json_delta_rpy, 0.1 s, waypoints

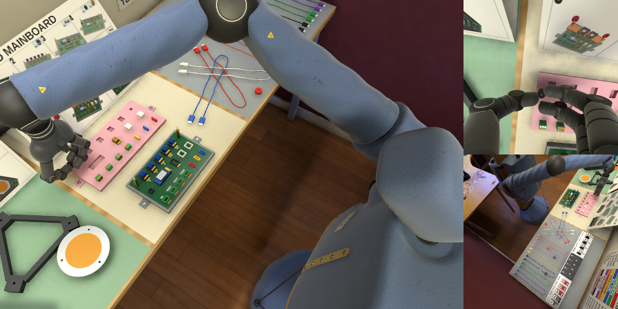R 838 200 775, 0 -3 -100, 12 -99 3, 3, tips 0 -15 158, 15 14 160, -15 7 158. Base. Camera 233 352 1618, 27 -44 -85, -83 -56 3

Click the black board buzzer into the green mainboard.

{"arm": {"position": {"x": -31.8, "y": -9.2, "z": 50.2}, "rotation": {"roll": 0.1, "pitch": -0.3, "yaw": -9.7}, "grip": 0.00, "thumb": {"thumb_x": 0.0, "thumb_y": 2.6, "thumb_z": -1.3}, "index": {"index_x": 0.0, "index_y": -4.4, "index_z": -2.1}, "middle": {"middle_x": 0.0, "middle_y": 0.2, "middle_z": 0.0}}}
